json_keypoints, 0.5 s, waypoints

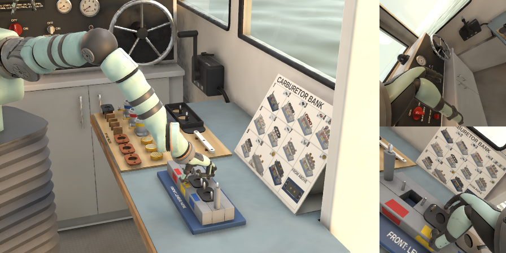R 234 -692 58, 11 16 -98, 85 -53 1, 35, tips 13 7 94, 13 72 94, 5 36 60. L 440 369 383, 0 0 -100, -100 0 0, 81, tips 13 10 103, 18 -89 104, 3 -89 105. Base. Camera -817 -1516 786, 72 58 -39, 63 -78 0
{"right": {"points": [220.1, -711.1, 175.4, 210.5, -677.2, 57.5, 257.2, -706.3, 58.1], "thumb": [12.9, 6.5, 93.8], "index": [13.1, 72.0, 94.4], "middle": [5.4, 36.5, 59.5]}, "left": {"points": [440.1, 368.3, 502.7, 390.1, 368.7, 382.6, 490.7, 368.6, 382.8], "thumb": [12.7, 10.3, 103.3], "index": [17.8, -89.0, 104.3], "middle": [3.5, -89.5, 105.3]}, "base": [0.0, 0.0, 0.000]}

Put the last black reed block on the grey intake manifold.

{"right": {"points": [220.8, -709.9, 200.3, 210.9, -675.7, 82.4, 258.1, -705.1, 83.0], "thumb": [13.0, 6.2, 93.9], "index": [13.2, 72.2, 94.4], "middle": [5.4, 36.6, 62.2]}, "left": {"points": [440.4, 368.1, 502.8, 390.3, 368.3, 382.7, 490.9, 368.3, 382.9]}, "base": [0.0, 0.1, 0.000]}
